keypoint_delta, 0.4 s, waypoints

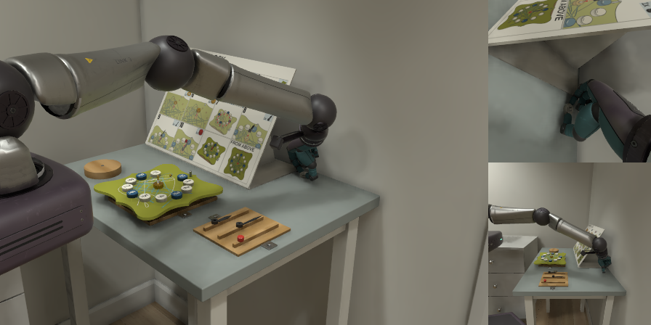R 163 507 1194, 28 95 13, -41 0 91, 11, tips 17 27 106, 18 63 108, 6 44 74, -10 41 66, -22 39 60. Base. Camera 507, 1 37 93, 100 -2 0

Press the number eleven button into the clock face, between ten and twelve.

R500495500496501510504501490t501512495i502489494m500500497r500500497l501500497 B500500500
